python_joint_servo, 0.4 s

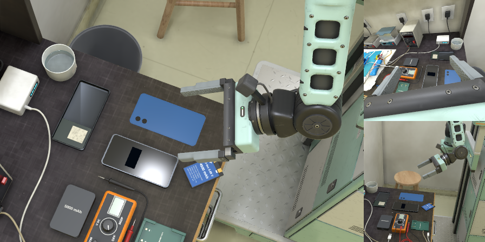R joints -65 38 30 125 77 -75 154, 412 342 238, 85 28 -45, 31 -95 0, 110. Torso joints 681. Camera 354 689 1161, 7 -35 -93, -94 -35 6
arm.servo_j([-1.138, 0.666, 0.515, 2.187, 1.350, -1.303, 2.685])
arm.gripper.move(0.110)
torso.move(0.681)

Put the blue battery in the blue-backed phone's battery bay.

arm.servo_j([-1.133, 0.770, 0.540, 2.331, 1.109, -1.200, 2.795])
arm.gripper.move(0.068)
